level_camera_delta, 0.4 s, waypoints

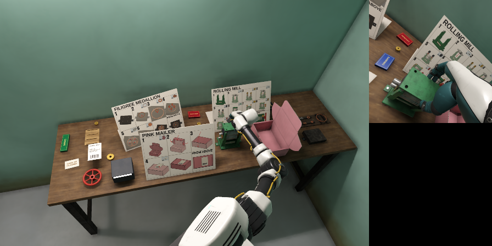R 335 1128 913, 2 100 1, -21 -1 98, 53, tips 15 13 124, 24 80 125, 6 80 125, -10 43 56, -22 42 51. Base. Camera 1319, 3 77 63, 100 -3 0

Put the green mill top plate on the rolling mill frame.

R501500501500498501485t501520497i500490499m500491498r500499500l501500500 B500500500
